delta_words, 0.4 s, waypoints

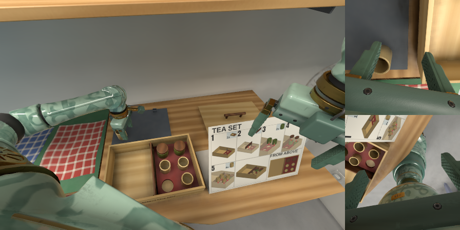R 231 252 143, -1 100 0, 80 1 -61, 110. L -209 523 369, 0 100 0, -9 0 -100, 63. Base. Head 25 48. Camera 642, 0 74 67, 100 0 0

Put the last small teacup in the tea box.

R right 0 L left 49 down 16 away 34 ccw 5 B500500500
